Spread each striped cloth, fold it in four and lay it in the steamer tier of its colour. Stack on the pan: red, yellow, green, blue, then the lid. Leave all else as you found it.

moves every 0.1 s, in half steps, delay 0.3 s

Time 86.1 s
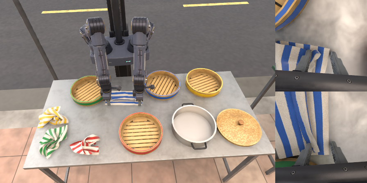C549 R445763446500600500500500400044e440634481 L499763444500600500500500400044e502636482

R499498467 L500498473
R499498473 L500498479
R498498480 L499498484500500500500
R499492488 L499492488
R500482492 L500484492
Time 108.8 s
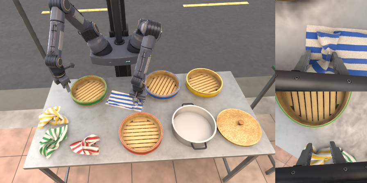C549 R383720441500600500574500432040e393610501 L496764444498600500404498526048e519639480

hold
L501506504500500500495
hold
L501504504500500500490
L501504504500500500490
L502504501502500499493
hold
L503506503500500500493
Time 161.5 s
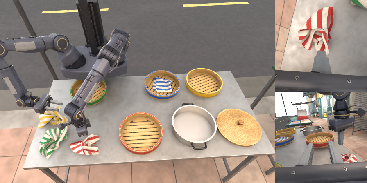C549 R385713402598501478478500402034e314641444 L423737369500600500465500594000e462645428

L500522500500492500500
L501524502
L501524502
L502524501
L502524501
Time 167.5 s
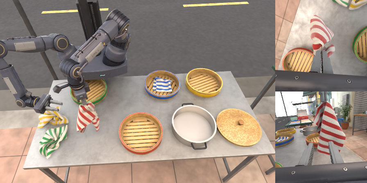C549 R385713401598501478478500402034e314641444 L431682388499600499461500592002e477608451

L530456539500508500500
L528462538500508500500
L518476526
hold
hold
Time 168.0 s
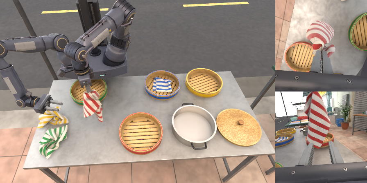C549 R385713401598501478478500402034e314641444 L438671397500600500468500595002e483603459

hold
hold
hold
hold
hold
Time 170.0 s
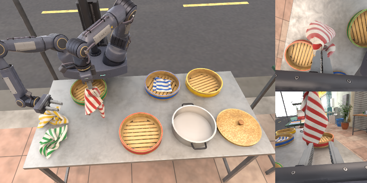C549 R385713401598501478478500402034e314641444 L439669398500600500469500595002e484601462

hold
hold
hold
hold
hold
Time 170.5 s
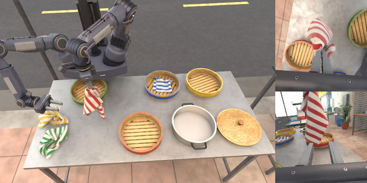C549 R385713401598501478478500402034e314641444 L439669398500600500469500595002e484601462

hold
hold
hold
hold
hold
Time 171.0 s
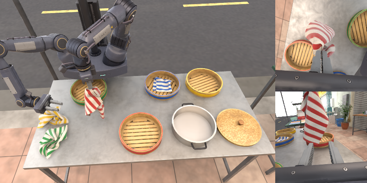C549 R385713401598501478478500402034e314641444 L439669398500600500469500595002e484601462

hold
hold
hold
hold
hold
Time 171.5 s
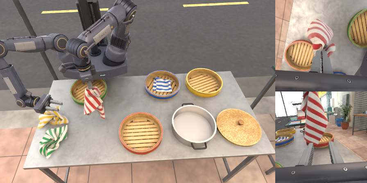C549 R385713401598501478478500402034e314641444 L439669398500600500469500595002e484601462

hold
hold
hold
hold
hold
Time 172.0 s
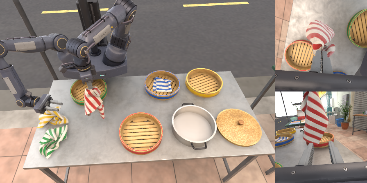C549 R385713401598501478478500402034e314641444 L439669398500600500469500595002e484601462

hold
hold
hold
hold
hold
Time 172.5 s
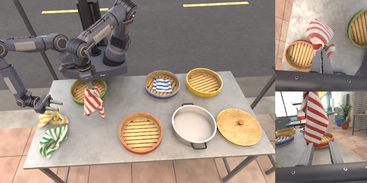C549 R385713401598501478478500402034e314641444 L439669398500600500469500595002e484601462

hold
hold
hold
hold
hold
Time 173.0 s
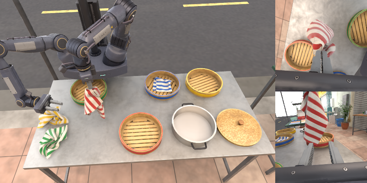C549 R385713401598501478478500402034e314641444 L439669398500600500469500595002e484601462

hold
hold
hold
hold
hold
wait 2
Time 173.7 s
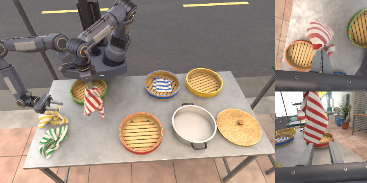C549 R385713401598501478478500402034e314641444 L439669398500600500469500595002e484601462

hold
R505494503 L503498503500486500500
R507490502 L503498503500470500500
R507488504 L501498502500464500500
R507488504 L501498502500462500500
R509490502 L502498501500462500500
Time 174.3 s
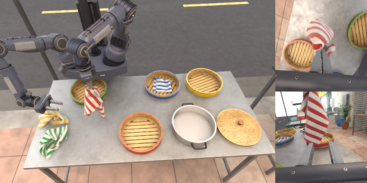C549 R386712402598501478478500402034e314640444 L439669398500600500459500591002e484601463

R511490501 L503498503501462502500
R511488503 L503498503500462500500
R512488505 L501500504500462500500
R511490503 L501500502500462500500
R511490503 L501498502500462500500
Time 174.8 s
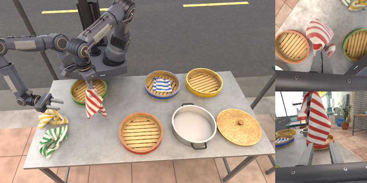C549 R388709402598501478478500402034e315638444 L440669398500600500430500571002e482600464

R511490503 L502498501500462500500
R512490505 L503498503498462501500
R512490505 L501498504498462501500
R511490503 L501498502500462500500
R513490502 L502500501500462500500
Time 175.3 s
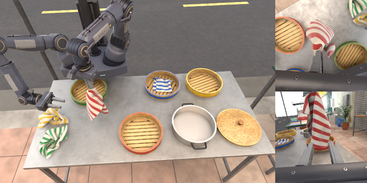C549 R391707402598501478478500402034e316636445 L440669398500600500410500544002e481599464

R514490504 L501500502500464500500
R514490504 L501498504500464500500
R514490504 L501498504500462500500
R516490504 L502500501500464500500
R516490504 L502500501500466500500
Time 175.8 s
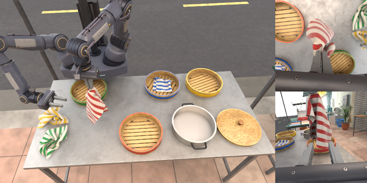C549 R394704403598501478478500402034e317634445 L439669398500600500400500506002e479598466

R514490504 L501498502501466502500
R516490506 L501498504500464500500
R516490506 L503498503500466500500
R519490507 L503498503500466500500
R519490507 L501498502500466500500
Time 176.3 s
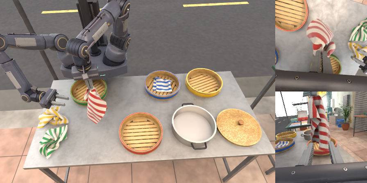C549 R398702403598501478478500402034e318632445 L439669398500600500404500472002e477597466

R519490507 L501500502500468500500
R519492509 L501500502500468500500
R519492509 L501498504498466501500
R519490509 L503498503498466501500
R519490509 L502498501500466500500
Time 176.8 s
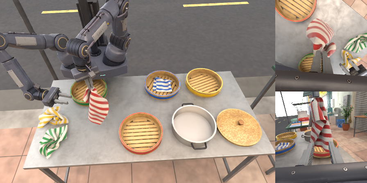C549 R403700405598501478478500402034e319631445 L439669398500600500418500443002e475597467

R521490508 L501498502500466500500
R522492510 L501500502500466500500
R522492510 L503500503500466500500
R522490510 L501498502500466500500
R524490510 L501498502500466500500
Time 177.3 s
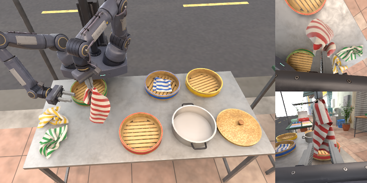C549 R408698407598501478478500402034e321629445 L439669398500600500440500420002e473596468

R524492512 L502498501500466500500
R524492512 L503498503500466500500
R522492510 L501498504500468500500
R515494508 L501500502500480500500
L501500502
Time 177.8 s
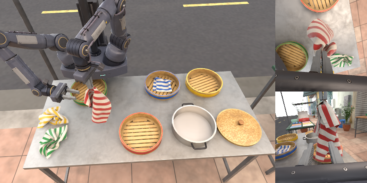C549 R414696409598501478478500402034e322628444 L440669398500600500469500405002e471596469

hold
hold
hold
hold
hold
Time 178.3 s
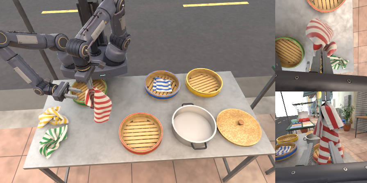C549 R416695410598501478478500402034e323628444 L439669398500600500478500402002e471596469

hold
hold
hold
hold
hold
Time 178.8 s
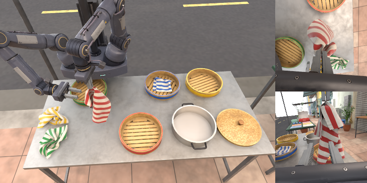C549 R416695410598501478478500402034e323628444 L439669398500600500478500403002e471596469

hold
hold
hold
hold
hold
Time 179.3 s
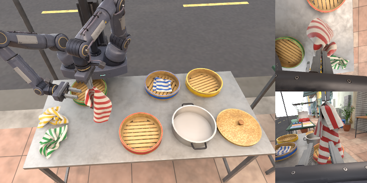C549 R416695410598501478478500402034e323628444 L439669398500600500478500403002e471596469

hold
hold
hold
hold
hold
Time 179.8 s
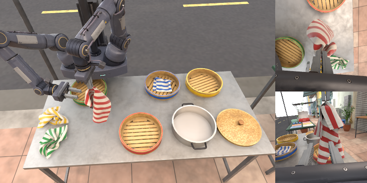C549 R416695410598501478478500402034e323628444 L439669398500600500478500403002e471596469

hold
hold
hold
hold
hold
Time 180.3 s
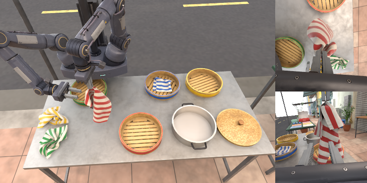C549 R416695410598501478478500402034e323628444 L439669398500600500478500403002e471596469

hold
R520500496499500498496
R537500491499500498492
R541500492
R540500493499500502489
R538498493
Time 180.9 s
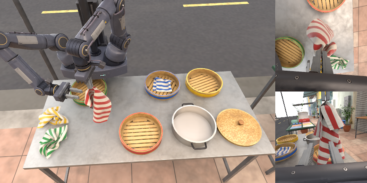C549 R420695409598500478478500402033e324630441 L439669398500600500478500403002e471596469

R534500494500500500500
R532500495
R530498495
R529498498
R526500497
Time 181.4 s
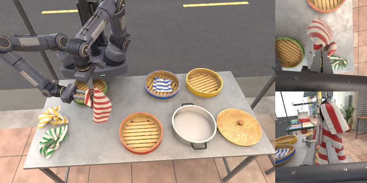C549 R430696406598500478478500402022e329633436 L439669398500600500478500403002e471596469

R526498497
R522498498
R513498500
hold
hold
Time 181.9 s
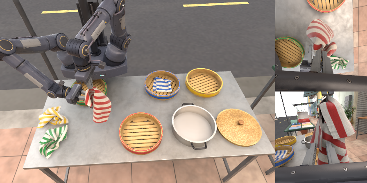C549 R437695405598500478478500402022e333634433 L439669398500600500478500403002e471596469

R501500502
hold
R501500502500500500478
hold
hold
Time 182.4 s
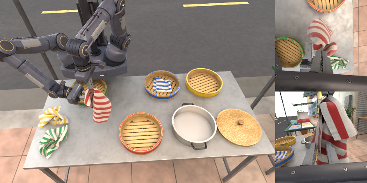C549 R437695405598500478478500402022e333635433 L439669398500600500478500403002e471596469

hold
hold
hold
hold
hold
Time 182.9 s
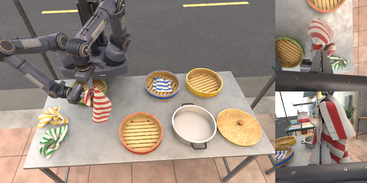C549 R437695405598500478478500402002e333635433 L439669398500600500478500403002e471596469

hold
hold
hold
hold
hold
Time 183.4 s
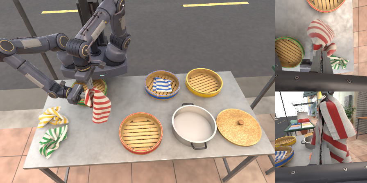C549 R437695405598500478478500402002e333635433 L439669398500600500478500403002e471596469

hold
R485486498500498508500
R469476494503498516500
R463470496502498520500
R465472495502498520500
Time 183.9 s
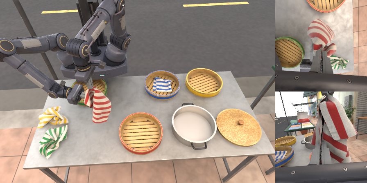C549 R436695404598502479479500402002e333632434 L439669398500600500478500403002e471596469

R465472494503498518500
R465472494503498518500
R465472494501496518500
R467474495501496518500
R480484497
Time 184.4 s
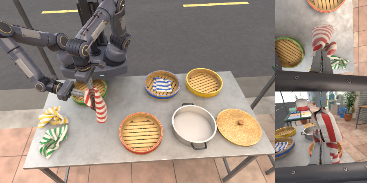C549 R426687402596520481481499402002e333615448 L439669398500600500478500403002e471596469

R494492500
R501498502500500500500
hold
L501498504498500501538
hold
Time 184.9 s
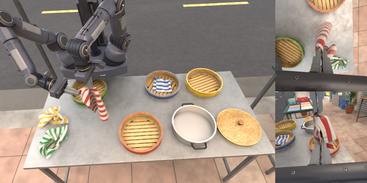C549 R421683401594528482482498402002e334609454 L439669398500600500478500403002e471596469

hold
hold
hold
hold
hold
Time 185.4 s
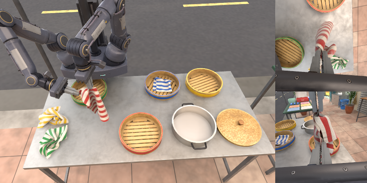C549 R421683401594529482482498402002e335609454 L439669399500600500478499403011e471595469

hold
hold
hold
R493480498501498510500 L527492507
R487462491504494522500 L553486512502500499500
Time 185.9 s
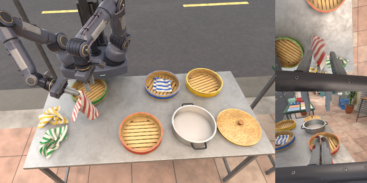C549 R421683401594528482482498402002e334609454 L439669399500600500478500403040e471595469

R487458491503494526500 L561486518
R491464492503494524500 L553492516501500504500
R493468492503496524500 L544498514500496513500
R498474492503496526500 L535506515496492522500
R500474494503496526500 L534514515496490528500
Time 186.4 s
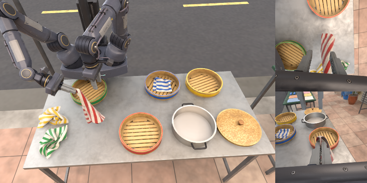C549 R418676399589545487487498401002e340601463 L451667401499600501478500403040e477594474

R501476496503496524500 L532520516496488530500
R498478494503496524500 L530526516496488530500
R498480494503496526500 L526530517496490528500
R499484496503496526500 L522532519496492528500
R499486498503496524500 L518534518496490528500
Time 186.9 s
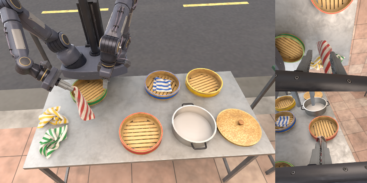C549 R418669397576565492491498400002e346597467 L460671405474596496488493401040e489593481

R498490501503496524500 L513534515498490528500
R496496501502496522500 L506532513498490528500
R498498501502496514500 L500532513496490530500
L498532513494490531500
L498532513496490530500
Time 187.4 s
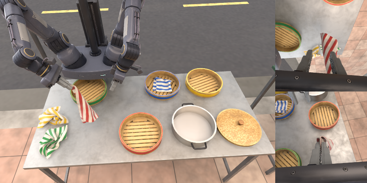C549 R417666396559581496495499400002e352595466 L464681409450586490500488401040e495594484

R499498502500500500500 L497532511496490528497
L497536511496488530500
L495536512496488530500
L497536511496490528500
L497538511496490528500
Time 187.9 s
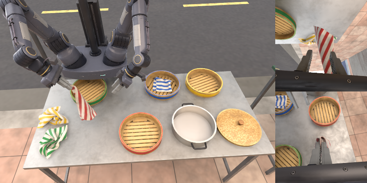C549 R417666395557582497495500400002e353595466 L463690411429568480514486402038e502597481

L497540511496490530500
L497542511496490530500
L497544511496490528500e553560460
L497544511496490528497e556568463
L499546511496490530497e553576462
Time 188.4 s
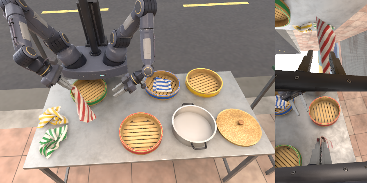C549 R417666395557582497495500400002e353595466 L463702414415544470528489405037e512608470

R499500502 L499546511496488528500
L497548511496488528500
L497552511496490530500
L498552509496490530500
L499548511495490526500
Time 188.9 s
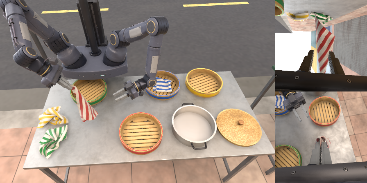C549 R417666395557582497495500400002e353595466 L462715417410518460540495408034e526630461

L498528509496494516500
hold
L498500501
hold
hold
